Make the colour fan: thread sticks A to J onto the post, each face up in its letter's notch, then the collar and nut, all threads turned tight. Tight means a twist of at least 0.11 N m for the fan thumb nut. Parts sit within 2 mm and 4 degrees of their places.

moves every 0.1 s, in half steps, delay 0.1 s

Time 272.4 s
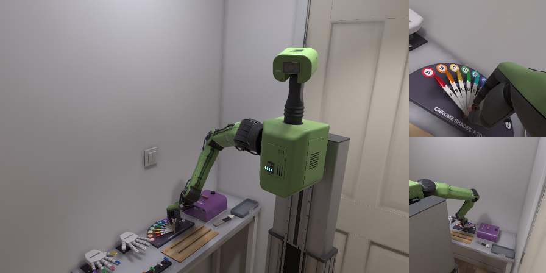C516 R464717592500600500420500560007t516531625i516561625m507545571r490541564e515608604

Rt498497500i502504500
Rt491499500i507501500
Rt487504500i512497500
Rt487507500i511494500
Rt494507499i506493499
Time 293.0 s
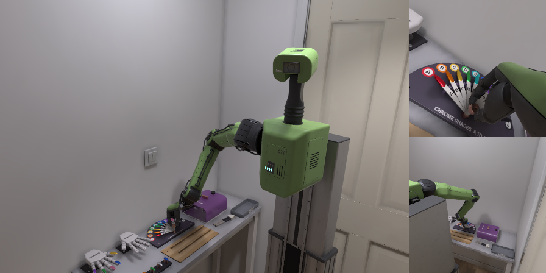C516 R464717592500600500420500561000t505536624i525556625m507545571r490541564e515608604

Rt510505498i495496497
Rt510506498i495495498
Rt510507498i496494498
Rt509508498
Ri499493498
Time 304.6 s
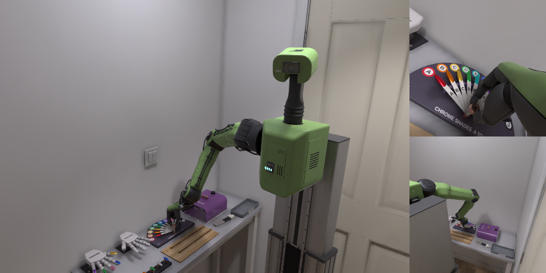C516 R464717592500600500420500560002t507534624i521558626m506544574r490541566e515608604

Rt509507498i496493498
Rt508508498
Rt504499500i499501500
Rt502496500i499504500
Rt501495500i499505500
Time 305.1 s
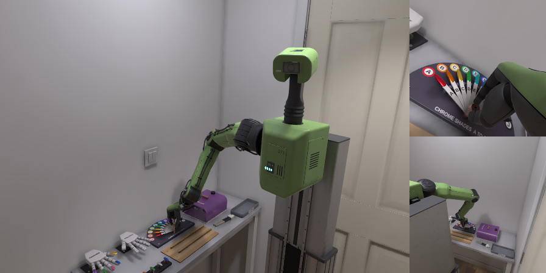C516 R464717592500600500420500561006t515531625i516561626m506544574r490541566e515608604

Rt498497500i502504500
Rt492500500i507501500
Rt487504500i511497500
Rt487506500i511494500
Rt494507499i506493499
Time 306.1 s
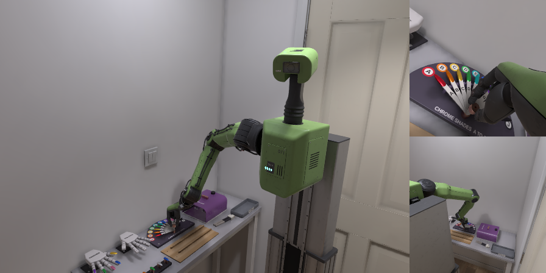C516 R464717592500600500420500561000t505537624i525555626m506544574r490541566e515608604

Rt508503499i497495498
Rt509504498i496496497
Rt510504498i495496497
Rt510505499i494495498
Rt511505499i495495498
Rt512506499
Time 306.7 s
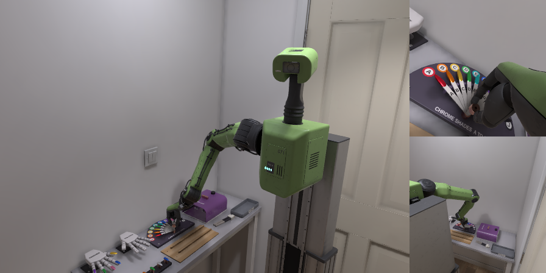C516 R463717592500600500420500560001t506535623i520558625m506544574r490541566e515608604

hold
Rt507495500i499504500
Rt506493500i499507500
Rt504494500
Rt496498500i505503500
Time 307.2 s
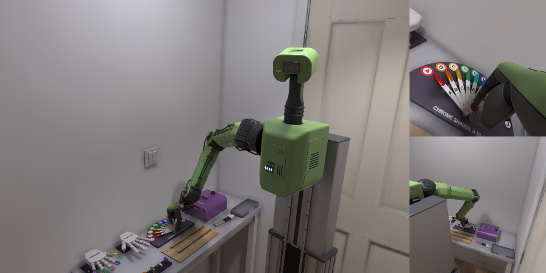C516 R464717592500600500420500560010t516529624i515563625m506544574r490541566e515608604

Rt489502500i510498500
Rt486506500i512494500
Rt490507500i508493500
Rt498508500i502493500
Rt505509500i497492499
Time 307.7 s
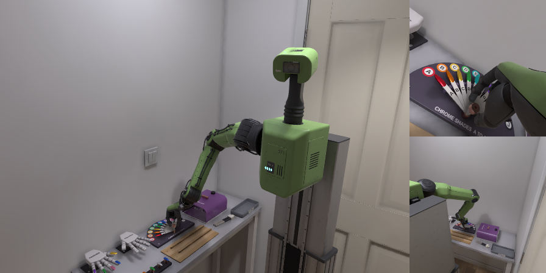C516 R464717592500600500420500561003t501533624i528559626m506544574r490541566e515608604

Rt508509499i495491498
Rt507504500i496494499
Rt507504499i497495498
Rt507504499i496495498
Rt508504498i496496497
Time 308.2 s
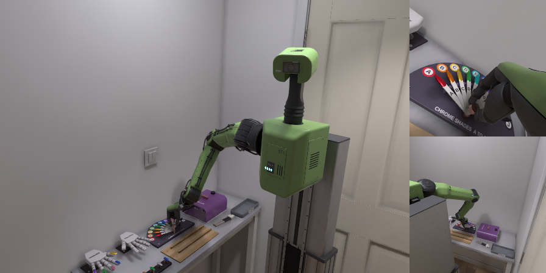C516 R464717592500600500420500561000t505537624i525555626m506544574r490541566e515608604

Rt509504498i495496497
Rt511504499i495496498
Rt511505499i495495498
Rt511506499
Rt511507499
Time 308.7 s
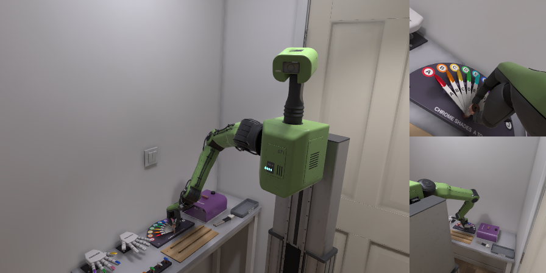C516 R464717592500600500420500561002t508534624i517559626m506544574r490541566e515608604

Rt507505498i500494498
Rt506499500i499500500
Rt506494500i499506500
Rt506494500i499506500
R499498496t503496500
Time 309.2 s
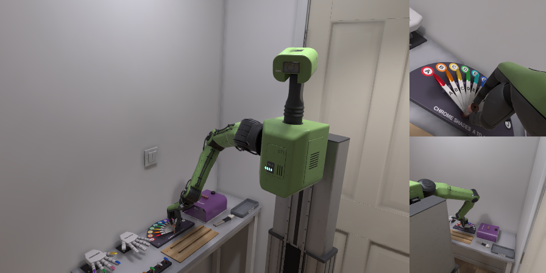C516 R464717592500600500420500561008t514530624i515562625m506544574r490541566e515608604

hold
Ri500501500
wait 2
Rt500501500i500501500r500499500
Rt499501500
Rt499495500i499507500
R500492500t500487500i500515500
R500484500t500487500i500514500
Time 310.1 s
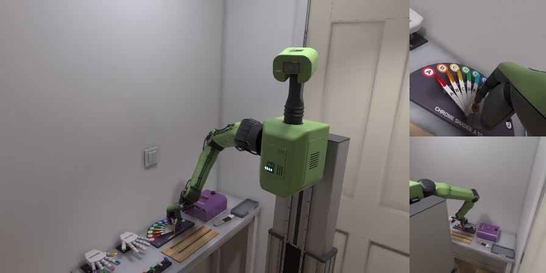C516 R464717592500600500420500560014t515527624i515566625m506544574r490540566e515608604

R501472498505502503500
R503466497509504504500
R503472497
R504482499505502503500
R502492499
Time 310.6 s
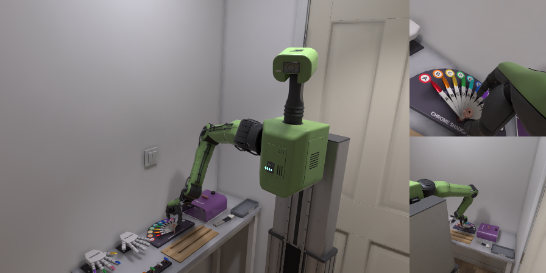C516 R464710591498600504422496562034t515514624i515580625m506544574r490540566e507600604

R502498499502500499500
hold
hold
R500498500
R500488500e500488500
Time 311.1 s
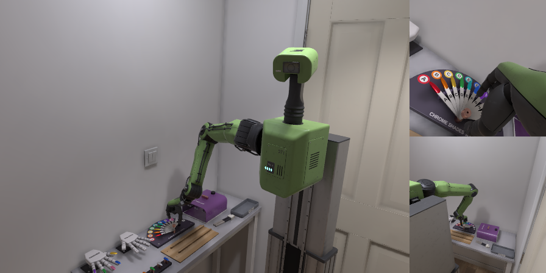C516 R464710591497600506422494562034t515514624i515580625m506544574r490540566e507600604

R500472500e502474499
R500456500e498458499
R500448500e486442496
R499446498e479440494
R499450498e489448497
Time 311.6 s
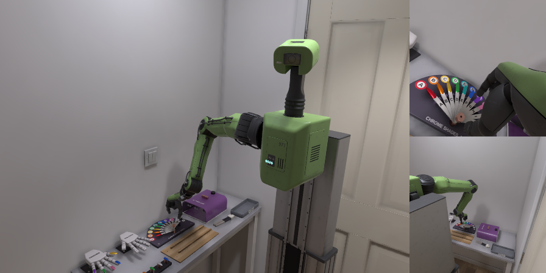C516 R464701592497600506422494562034t515514624i515580625m506544574r490540566e505591603

R500456500e504458501
R500468500e528480509
hold
R502498499
hold
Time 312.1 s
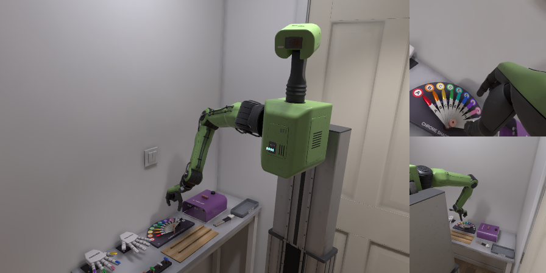C516 R464692591498600506422495562034t515514624i515580625m506544574r490540566e507582604

hold
hold
hold
hold
hold
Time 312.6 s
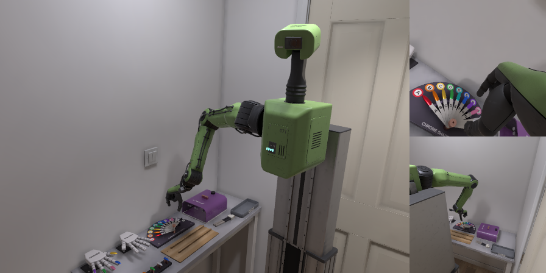C516 R464692591498600506422495562034t515514624i515580625m506544574r490540566e507582604

hold
hold
hold
hold
hold
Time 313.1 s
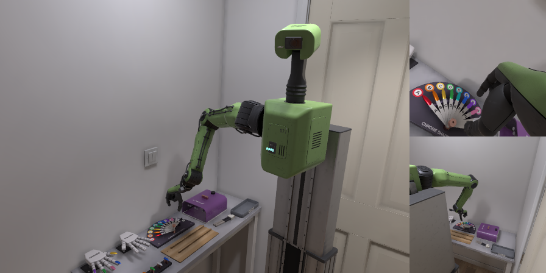C516 R464692591498600506422495562034t515514624i515580625m506544574r490540566e507582604

hold
hold
hold
hold
hold
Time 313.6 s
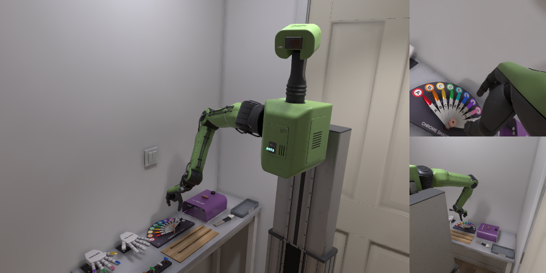C516 R464692591498600506422495562034t515514624i515580625m506544574r490540566e507582604

done
